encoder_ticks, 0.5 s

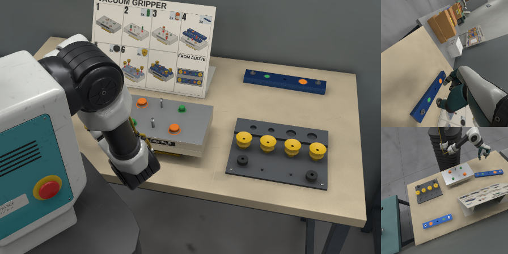R joints 2 15 129 14 -87 -30, 432 -288 160, 22 -35 -91, 84 54 0, 23, tips 15 20 124, 15 73 125, 6 43 74, -10 40 66, -21 39 59. Torso joints 434. Base. Camera -587 57 938, 58 -45 -68, -62 -78 -1
2070,2223,3521,2208,1063,1701,23,15,20,124,15,73,125,6,43,74,-10,40,66,-21,39,59,434,0,0,2048

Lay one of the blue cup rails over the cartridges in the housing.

2069,2224,3522,2209,1064,1702,23,15,20,124,15,73,125,6,43,75,-10,40,66,-21,39,60,434,-1,-9,2144
